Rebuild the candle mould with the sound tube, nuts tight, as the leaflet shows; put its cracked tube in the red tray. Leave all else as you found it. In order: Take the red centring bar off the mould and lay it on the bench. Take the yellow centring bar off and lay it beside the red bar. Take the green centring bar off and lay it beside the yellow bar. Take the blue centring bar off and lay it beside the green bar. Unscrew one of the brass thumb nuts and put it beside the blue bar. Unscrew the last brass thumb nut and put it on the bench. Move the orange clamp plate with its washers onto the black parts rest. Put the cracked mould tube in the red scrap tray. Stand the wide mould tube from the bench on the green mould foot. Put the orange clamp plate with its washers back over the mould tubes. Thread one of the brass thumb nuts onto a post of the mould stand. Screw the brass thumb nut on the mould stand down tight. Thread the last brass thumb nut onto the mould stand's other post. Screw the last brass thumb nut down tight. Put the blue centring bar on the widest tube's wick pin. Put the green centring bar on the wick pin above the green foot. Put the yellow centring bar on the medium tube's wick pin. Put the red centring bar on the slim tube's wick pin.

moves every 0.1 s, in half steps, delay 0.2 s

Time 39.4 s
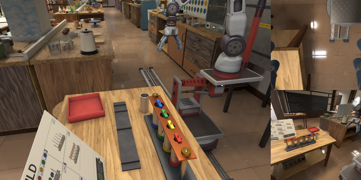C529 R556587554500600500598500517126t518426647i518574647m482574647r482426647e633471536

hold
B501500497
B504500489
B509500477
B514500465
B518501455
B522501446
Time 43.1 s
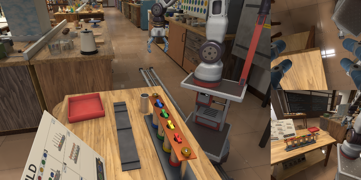C529 R533587547500600501600500506088t518445647i518549647m482549647r482451647e601470508

R454502373497432501500t500509500i500489500m500489500r500511500
R459502373497430501500t500509500i500489500m500489500r500511500
R461500373497428501500t500509500i500488500m500488500r500512500
R468500370497428501500t500509500i500488500m500488500r500512500
R472500367497428501500t500509500i500489500m500489500r500511500
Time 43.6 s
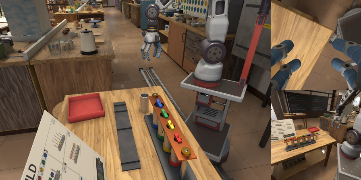C529 R521588513501600501577499564058t518459647i518533647m482533647r482467647e599470505

R475502367497426501500t500510500i500494500m500494500r500506500
R479502367497426501500t500511499i500496499m500496499r500504499
R483502367497426501500t500511499
R487500365497426501500t500506500
R492500365498428499500t500504500r500501500
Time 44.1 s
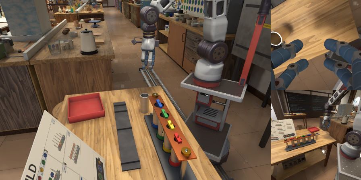C529 R514588477500600501520499598030t518474647i518521647m482521647r482479647e591471499

R496502366498428499500t500502499i500494499m500494499r500506499
R501502366496428500500t500501500i500500501m500500501r500500501
R506502365497428498500t500503499i500497499m500497499r500503499
R511502365498430499500t500500501i500502501m500502501r500498501
R513502365497430501500i500502500m500502500r500498500
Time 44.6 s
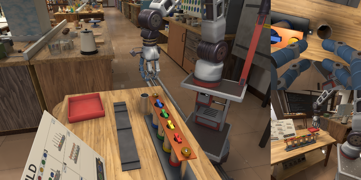C529 R513588441500600501454499589022t518480646i518518646m482518646r482482646e581475487

R518500368497432501500
R521502367498434499500
R528502367498436499500
R532502369498438499500
R539502373498440499500
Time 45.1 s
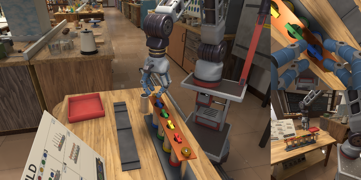C529 R518588402500600501408500539024t518480647i518520646m482520646r482480646e575483465

R541504377498444499500
R541504389498452499500
R537504406498460499500
R531504432497472501500
R520504456497482501500
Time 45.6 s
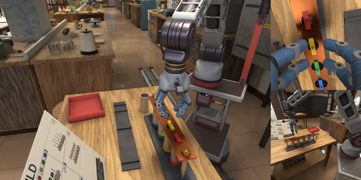C529 R528589373500600501400500495024t518480647i518520646m482520646r482480646e574491449

R509502477500490500500
hold
R500500500
hold
R500502500
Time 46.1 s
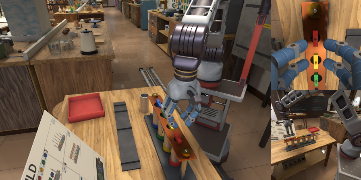C529 R531590364500600501402500483024t518480647i518520646m482520646r482480646e575496442

R500512500
R501526498
R499544497
R500554496498502499500
R501554498
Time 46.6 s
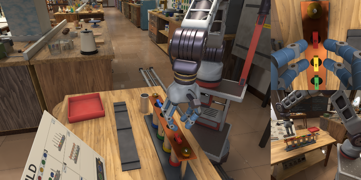C529 R532594364500600501401500483024t518480647i518520646m482520646r482480646e575496442

R501544498
R499532497
R500524500
hold
R500504500
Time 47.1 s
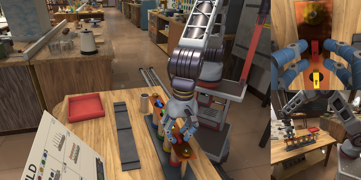C529 R532606364500600500401500484024t518480647i518520646m482520646r482480646e572500438

hold
R500500500
Rt500502500i500499500m500499500r500501500
R500500500t500506500i500496500m500496500r500505500
hold
R501502498499498502500t500506500i500496500m500496500r500505500
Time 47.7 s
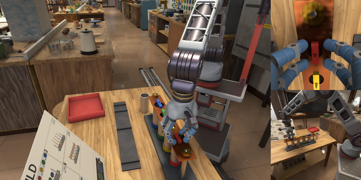C529 R532607364500600500401500484022t518481647i518519646m482519646r482481646e572501438

Rt500506500i500496500m500495500r500505500
R500500500500500500500t500506500i500496500r500505500
Rt500506500i500495500m500495500r500505500
Rt500502499i500498500m500499500r500501500
R500502500t500505497i500492497m500493497r500506497
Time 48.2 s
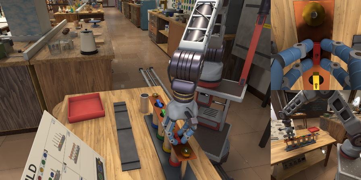C529 R532607364500600500401500483009t518490647i518515647m482514647r482488647e573500438

Rt500509495i500487494m500488494r500512494
Rt500511495i500484493m500485493r500515493
R500498500t500511495m500486494r500514494
R500490500
R500480500
R500464500
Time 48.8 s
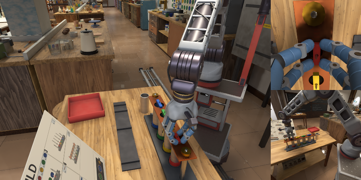C529 R532607364500600500401500483007t518491647i518514646m482512646r482489646e573500438

R502456501
R512466503
R526486504
R547510508500498500500
R564530511
